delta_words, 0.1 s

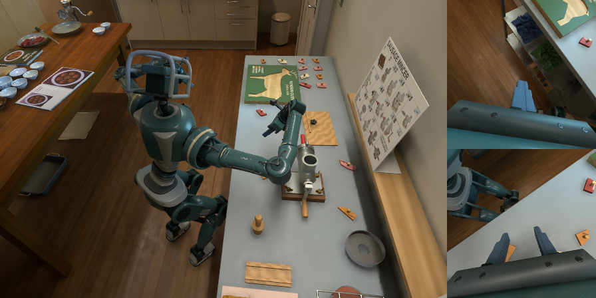R 165 927 986, -49 83 27, 50 1 87, 51. L -236 938 1409, 40 87 30, 60 0 -80, 0. Base. Camera 1118, -4 73 69, 100 5 0

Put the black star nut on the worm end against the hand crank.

R right 0 L near 1 tipaway 0 open 1 B518515543
